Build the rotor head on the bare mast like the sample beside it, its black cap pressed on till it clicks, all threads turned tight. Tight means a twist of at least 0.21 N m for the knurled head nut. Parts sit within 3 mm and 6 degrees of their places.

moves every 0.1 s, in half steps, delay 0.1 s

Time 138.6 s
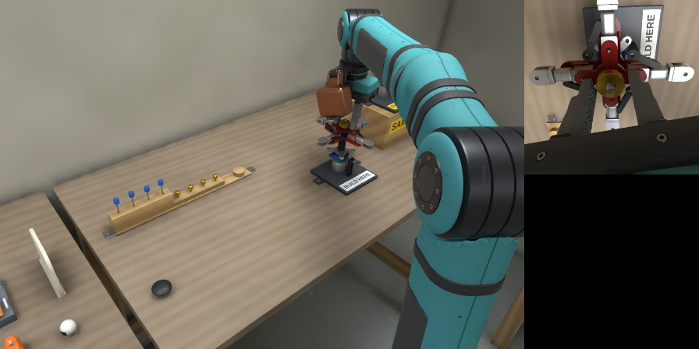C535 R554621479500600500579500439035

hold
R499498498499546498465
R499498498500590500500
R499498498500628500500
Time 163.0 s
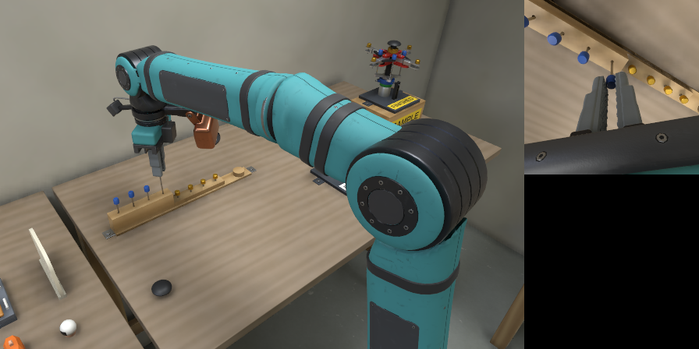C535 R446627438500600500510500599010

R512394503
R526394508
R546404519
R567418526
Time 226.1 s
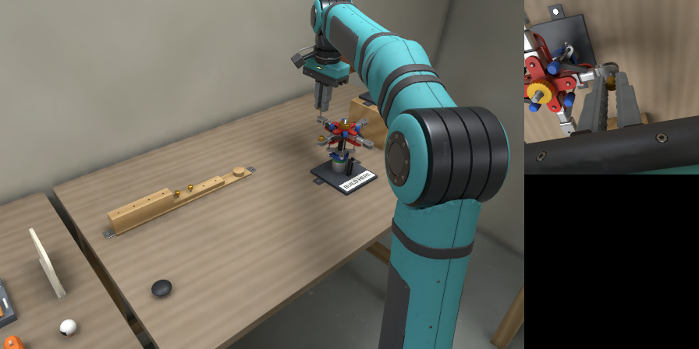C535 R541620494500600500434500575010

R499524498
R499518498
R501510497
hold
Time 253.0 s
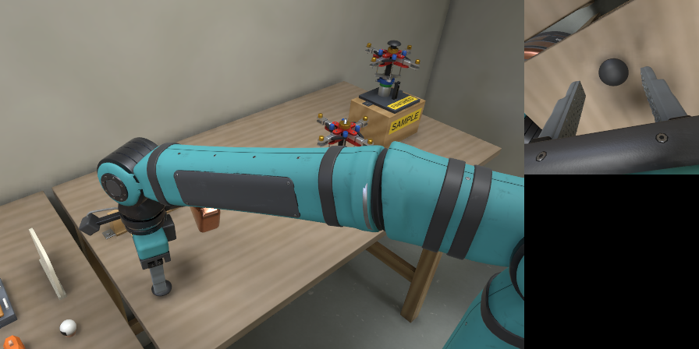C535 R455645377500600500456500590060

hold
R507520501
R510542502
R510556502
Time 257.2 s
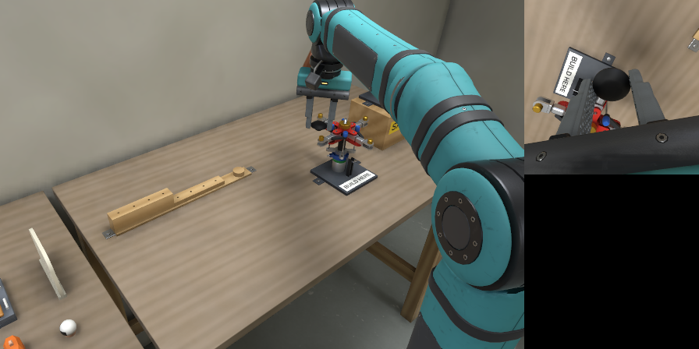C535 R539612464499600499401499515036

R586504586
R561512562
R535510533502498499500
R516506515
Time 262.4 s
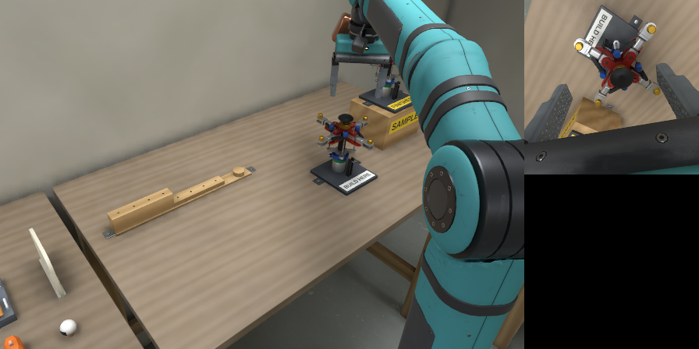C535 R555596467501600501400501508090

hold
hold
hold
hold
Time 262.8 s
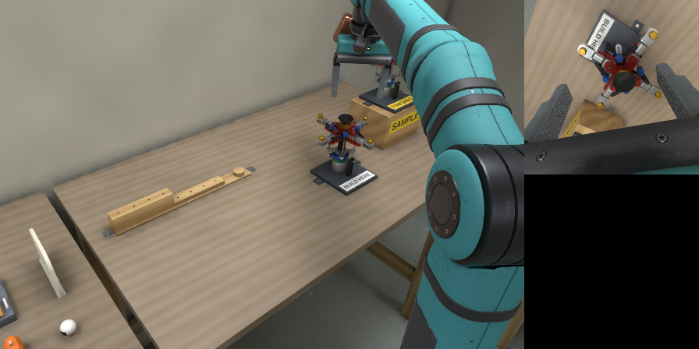C535 R555596467501600500400501508090

hold
hold
hold
hold
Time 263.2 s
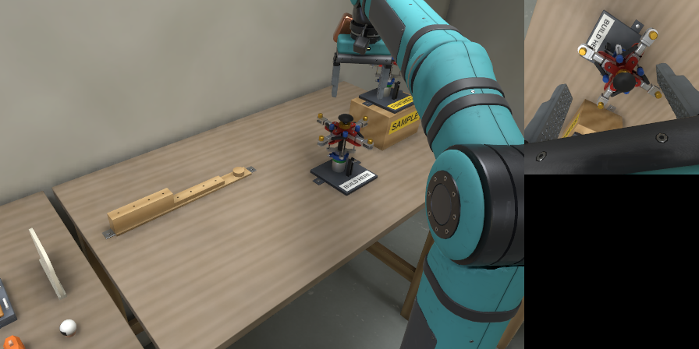C535 R555596467501600500400501508090

done
